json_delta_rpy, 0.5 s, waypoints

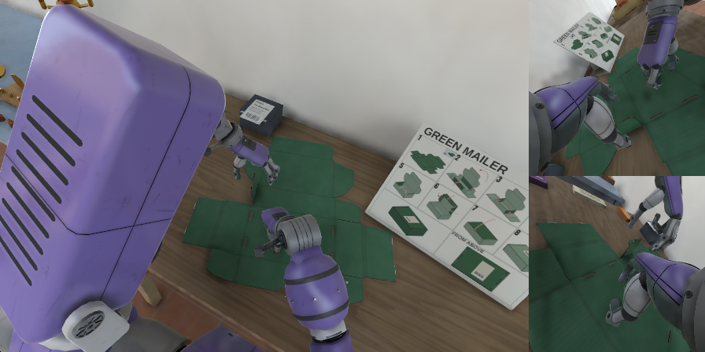R 478 -77 34, 0 0 -100, 71 70 0, 24, tips 16 19 107, 16 74 107, 6 44 74, -10 40 66. L 587 38 99, 2 -5 -100, -36 93 -5, 77, tips 15 -2 124, 24 -92 125, 6 -96 125, -10 -40 66. Base. Camera 88 -220 788, 58 26 -77, 48 -88 6

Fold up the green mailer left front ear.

{"right": {"thumb": {"thumb_x": -0.1, "thumb_y": -0.2, "thumb_z": 0.1}, "index": {"index_x": -0.2, "index_y": 0.1, "index_z": 0.0}, "middle": {"middle_x": 0.0, "middle_y": 0.0, "middle_z": 0.1}, "ring": {"ring_x": 0.0, "ring_y": 0.0, "ring_z": 0.1}}, "left": {"position": {"x": 0.9, "y": -0.9, "z": -21.8}, "grip": 0.61, "thumb": {"thumb_x": 0.0, "thumb_y": -10.2, "thumb_z": 0.0}, "index": {"index_x": 0.0, "index_y": 9.8, "index_z": 0.0}, "middle": {"middle_x": 0.0, "middle_y": 9.7, "middle_z": 0.0}, "ring": {"ring_x": 0.0, "ring_y": 0.1, "ring_z": 0.0}}, "base": {"forward": -0.1, "left": 0.1, "turn_left": 0.0}}
